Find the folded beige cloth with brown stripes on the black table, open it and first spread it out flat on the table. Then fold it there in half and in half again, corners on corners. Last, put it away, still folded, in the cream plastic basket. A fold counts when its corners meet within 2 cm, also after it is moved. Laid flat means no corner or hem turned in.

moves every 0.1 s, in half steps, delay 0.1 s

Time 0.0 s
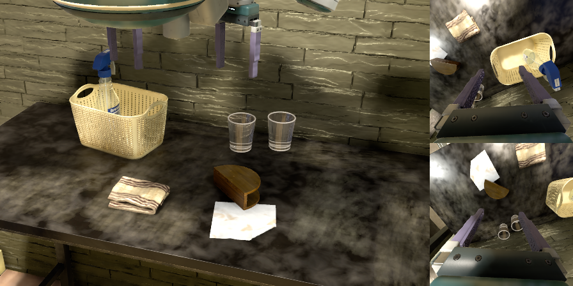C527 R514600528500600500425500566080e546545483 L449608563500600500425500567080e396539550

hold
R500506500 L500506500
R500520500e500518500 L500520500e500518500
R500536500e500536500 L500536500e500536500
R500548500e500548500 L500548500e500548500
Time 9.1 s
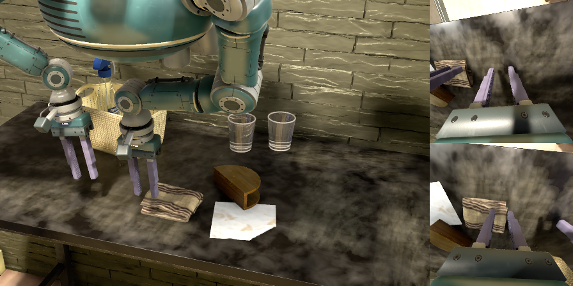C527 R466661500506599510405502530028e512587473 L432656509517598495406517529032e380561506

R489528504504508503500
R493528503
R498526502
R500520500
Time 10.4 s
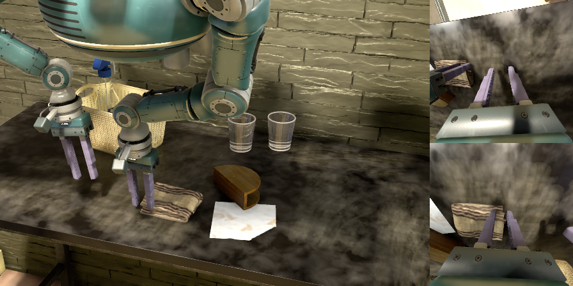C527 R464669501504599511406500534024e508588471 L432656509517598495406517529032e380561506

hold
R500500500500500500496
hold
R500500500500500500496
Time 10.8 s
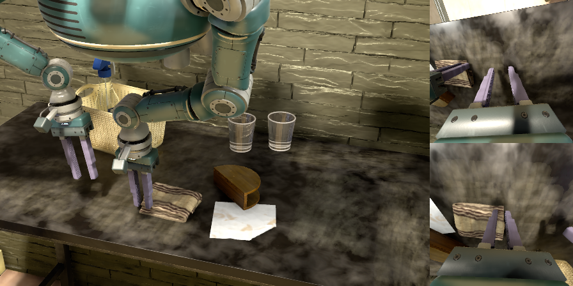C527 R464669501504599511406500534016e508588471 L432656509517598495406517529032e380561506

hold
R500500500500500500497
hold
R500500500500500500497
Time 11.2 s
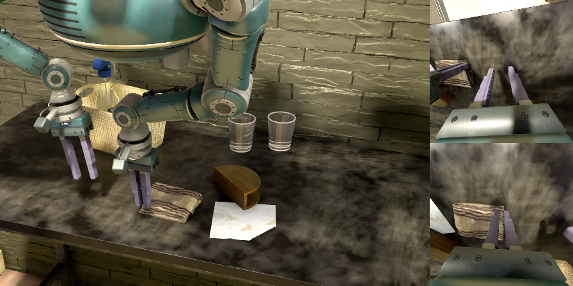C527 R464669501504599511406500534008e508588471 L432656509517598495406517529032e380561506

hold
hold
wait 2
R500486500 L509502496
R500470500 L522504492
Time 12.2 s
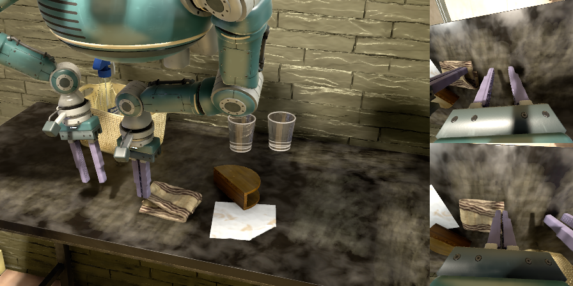C527 R465661500501599511406497534003e514588472 L438658507517598495406518530032e383567503

R545476500498498532500 L548510484
R545476498498498532500 L548510484500504498500
R543478500499498530500 L546508484498504498500
R538480501499500528500 L543508485
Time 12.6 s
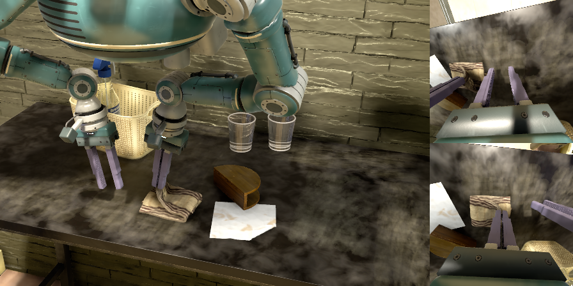C527 R475654500477597510409475534003e537584465 L449660503519598494408520533032e390576499

R529486499500500522500 L537506488500502498500
R518490499499500514500 L526504490500502498500
L511502494
hold
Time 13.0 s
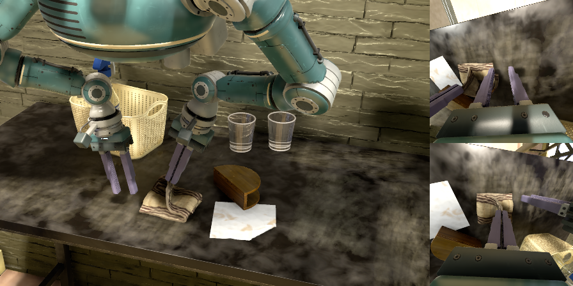C527 R480651500464593510413463533003e544581461 L456661501520598493408521534032e394580497

L500500500
R500500500
hold
L504504499
L515508497500500502500
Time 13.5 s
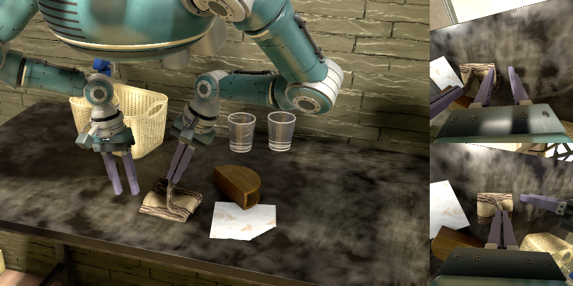C527 R480651500464593510413463533003e544581461 L456661501520598493408521534032e394580497

L528516491501500504500
L541524489501500504500
L539526489501500504500
L528526493
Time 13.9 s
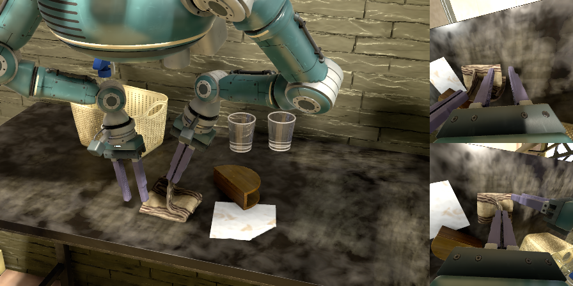C527 R480651500464593510413463534003e544581461 L462665499517598493408518534032e400584495

L513524496
L502524498
L500518500
hold
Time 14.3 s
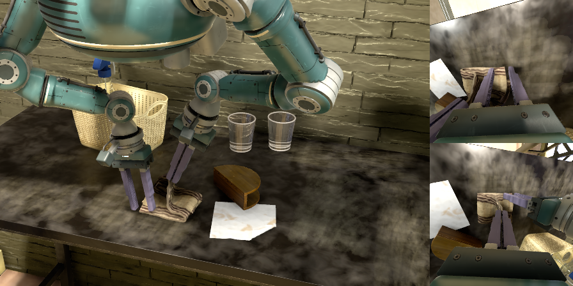C527 R480651500464593510413463533003e544581461 L464670498516598494408517534032e405587494

hold
hold
L500500500500500500496
hold
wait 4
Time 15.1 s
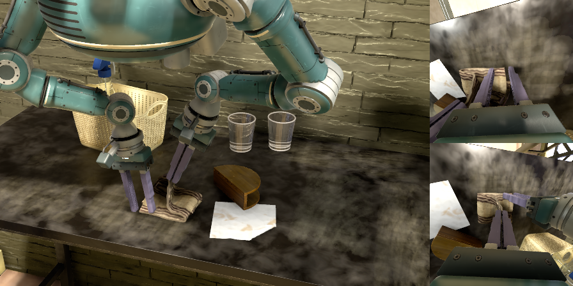C527 R480651500464593510413463534003e544581461 L465670498516598494408518534032e405587494

hold
L500500500500500500496
hold
L500500500500500500496
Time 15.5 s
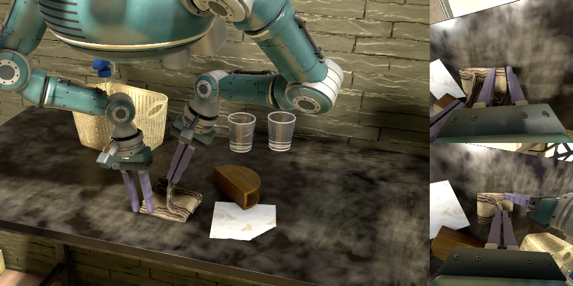C527 R480651500464593510413463533003e544581461 L465670498516598494408518534024e405587494

hold
L500500500500500500496
hold
L500500500500500500496
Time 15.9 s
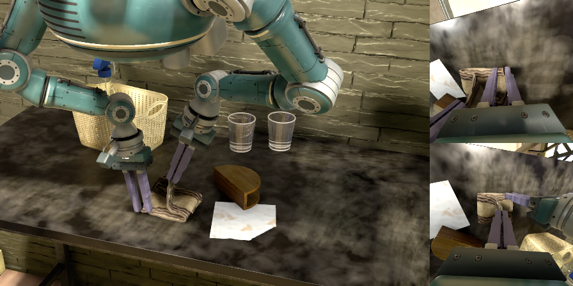C527 R480651500464593510413463533003e544581461 L465670498516598494408518534016e405587494

hold
L500500500500500500497
hold
L500500500500500500497
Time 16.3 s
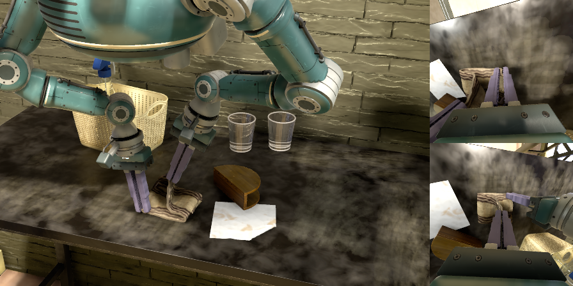C527 R480651500464593510413463533003e544581461 L465670498516598494408518534008e405587494

hold
hold
hold
L500500500500500500497
hold
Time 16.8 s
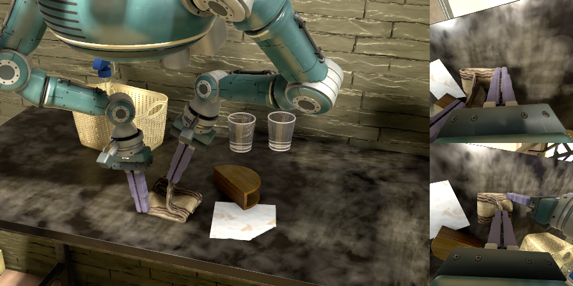C527 R480651500464593510413463533003e544581461 L465670498516598494408518534003e405587494

hold
R501498506 L494490511500500500506
R504494513502498500500 L487480526500498498500
R508488526 L478466545501498496500
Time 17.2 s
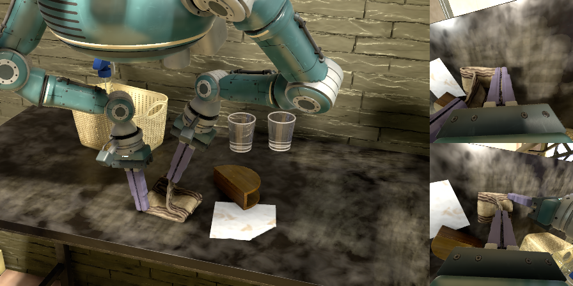C527 R481651501464593510413463533003e544581461 L463668501517598494408518533003e403587495

R510482534502498500500 L471456558501498494500e454474543
R511480543502496500500 L468450565503498492500e450468550
R512478545502496498500 L468448567503498492500
R512472547504496499500 L468448567501498494500
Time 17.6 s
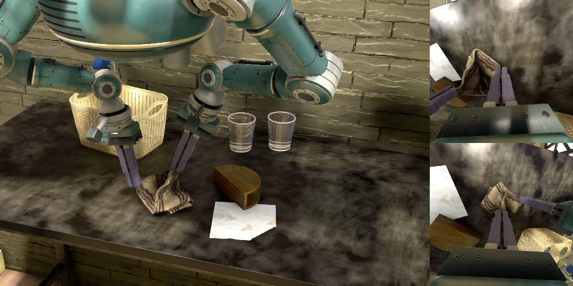C527 R483647509464593510412463530003e544578466 L457659513522597496408522532003e393580505

R514468545 L468448567501496494500
R513462541504498499500 L466444563501496492500
R510458534 L463440558503498492500
R507452528502498498500 L462436552503500492500
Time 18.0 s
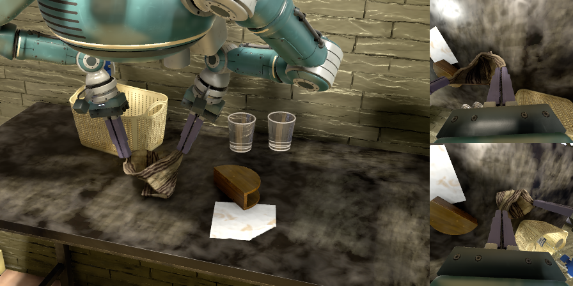C527 R485641517465593512412463528003e544575470 L451649525526596497408526531003e387572512

R506452523502500498500 L466432545503500492500e463418524
R505456519504500499500 L468430541503500492500e476460451
R503462515 L467434537503500492500e492500399
R504474511 L471450527501500494500e500516407
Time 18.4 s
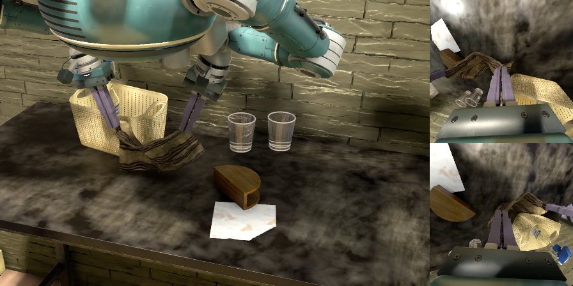C527 R486631521465593514411463527003e546571473 L444634534531595499410530531003e379558515

R503482509 L478464518501500496500e504510446
L488482510e503506474
hold
R500500500 L498500500500500500500
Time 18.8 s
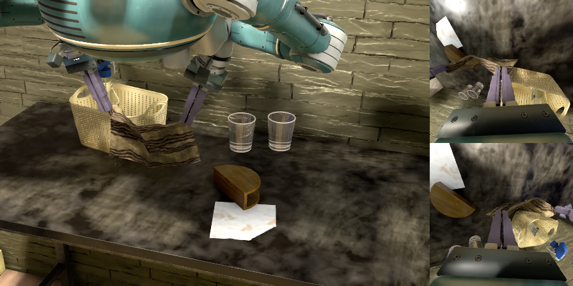C527 R487628523465593514411463527003e546569475 L441628537534594499411532532003e380560502

L500500500
hold
hold
hold
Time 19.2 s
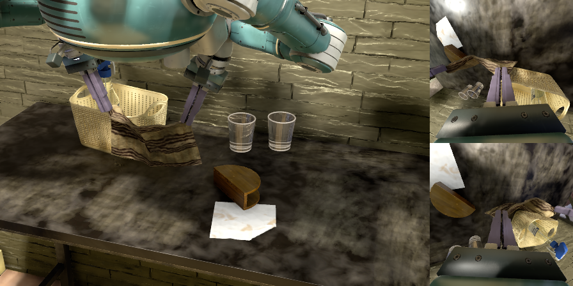C527 R487628523465593514411463527003e546569475 L441628537534594499411532532003e380560502

hold
hold
hold
hold
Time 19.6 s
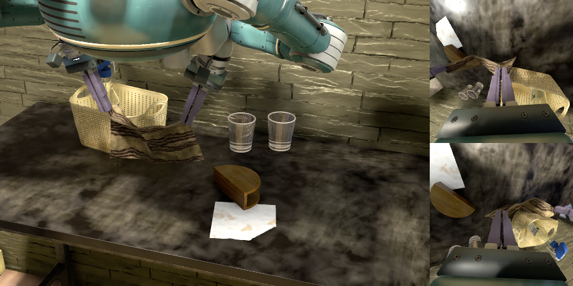C527 R487628523465593514411463527003e546569475 L441628537534594499411532532003e380560502

hold
hold
hold
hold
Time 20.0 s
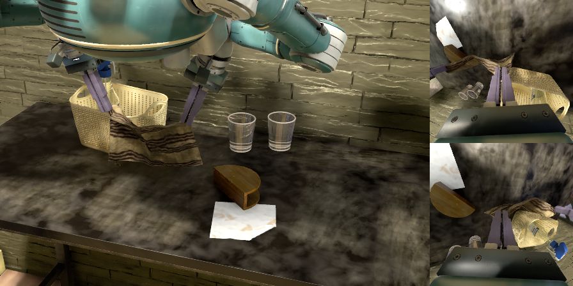C527 R487628523465593514411463527003e546569475 L441628537534594499411532532003e380560502

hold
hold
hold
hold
